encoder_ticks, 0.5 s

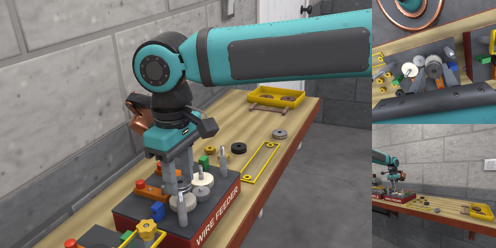R joints -7 -20 115 0 85 15, 449 45 987, 0 0 -100, 14 99 0, 41. Camera 177 509 1350, 43 -80 -42, -90 -43 -9
1973,1822,3356,2048,3015,2213,41

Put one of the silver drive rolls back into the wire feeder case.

1975,1821,3376,2048,2995,2211,31
